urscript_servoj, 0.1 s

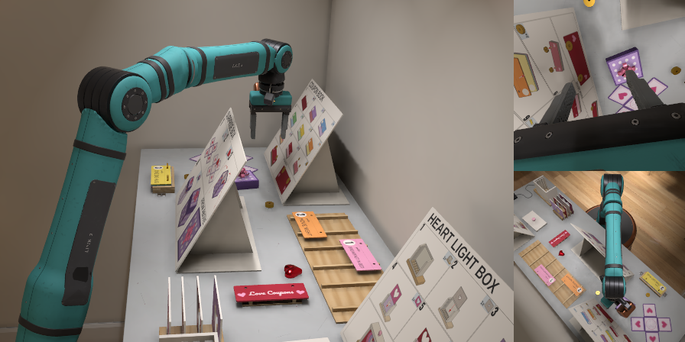R joints -31 18 75 4 84 -46, 733 420 179, 1 8 -100, -97 23 1, 75. Base. Camera 46 -1157 727, 36 86 -36, 93 -37 3
servoj([-0.5413, 0.3156, 1.3096, 0.0621, 1.4653, -0.8032])
rq_move(81)
set_base([0.000, 0.000, 0.0000])

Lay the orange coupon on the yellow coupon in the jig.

servoj([-0.4502, 0.2721, 1.3765, 0.0743, 1.4312, -0.8968])
set_base([0.000, 0.000, 0.0001])
